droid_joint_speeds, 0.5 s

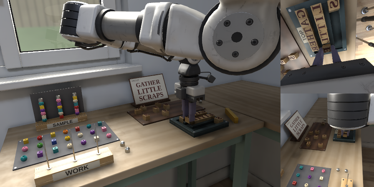R joints -14 99 105 129 93 73 -3, 488 -273 41, 0 0 -100, -94 35 0, 25. Torso joints 633. Base. Camera 129 339 336, 67 -69 -27, -72 -69 -6

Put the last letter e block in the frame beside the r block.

[0.03, -0.03, 0.05, -0.02, 0.05, -0.02, -0.02, 0.87, 0.000, 0.000, 0.000, 0.000]
